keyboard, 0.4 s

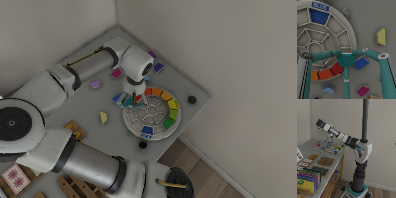R -20 744 362, -8 100 1, -87 -7 48, 39, tips 0 -22 200, 19 12 200, -28 16 201. Base. Camera 818, 7 88 46, 100 -7 0

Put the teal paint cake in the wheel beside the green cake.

> d75 f1 s60 q9 x15
